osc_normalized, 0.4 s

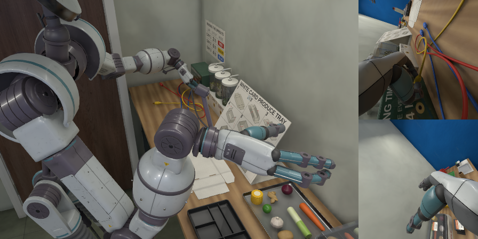R 666 -403 1324, 91 35 -21, 35 -93 -2, 119, tips 21 -14 152, 30 130 154, 6 130 155. L 501 855 841, 61 13 -78, -24 97 -3, 4, tips 24 -40 133, 27 -73 135, 9 -56 77. Base. Camera 446 -931 1730, -3 85 -53, 100 0 -6

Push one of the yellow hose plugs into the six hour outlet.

[0.000, 0.000, 0.000, 0.000, 0.000, 0.000, -1.00, 0.000, 0.000, 0.000, 0.000, 0.000, 0.000, 0.000, 0.000, 0.000, 0.062, 0.018, 0.003, 0.000, 0.000, 0.014, 1.00, 0.000, -0.006, 0.000, 0.000, 0.006, -0.006, 0.000, 0.000, 0.007, 0.000, 0.000, 0.000]
